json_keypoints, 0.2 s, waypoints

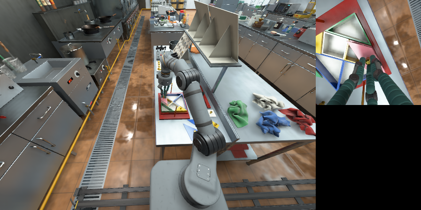R 648 98 913, -1 1 -100, -26 96 1, 15. Base. Camera 19 166 1512, 66 -2 -75, -3 -100 0
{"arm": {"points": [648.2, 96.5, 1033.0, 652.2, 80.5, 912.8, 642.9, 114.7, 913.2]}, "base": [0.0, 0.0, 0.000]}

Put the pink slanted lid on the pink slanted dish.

{"arm": {"points": [647.1, 95.5, 1030.0, 652.0, 84.3, 909.8, 645.1, 110.7, 910.2]}, "base": [0.0, 0.1, 0.000]}
